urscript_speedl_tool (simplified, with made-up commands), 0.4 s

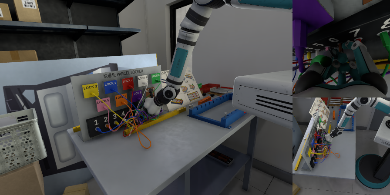R -52 328 816, -64 63 44, 53 78 -34, 26, tips 0 17 122, 16 -5 146, -15 -21 74, 13 -14 97, -16 -4 146. Base. Camera 386, -2 27 96, 100 7 0

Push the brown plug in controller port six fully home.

speedl(in_tool([-0.009, 0.005, -0.063, 0.00, 0.00, 0.00]), a=5)
rq_move(203)
set_thumb([0.000, -0.002, 0.000])
set_index([0.000, 0.000, 0.000])
set_middle([0.000, 0.000, 0.000])
set_ring([0.000, 0.000, 0.000])
set_little([0.000, 0.000, 0.000])
set_base([0.000, 0.000, 0.000])
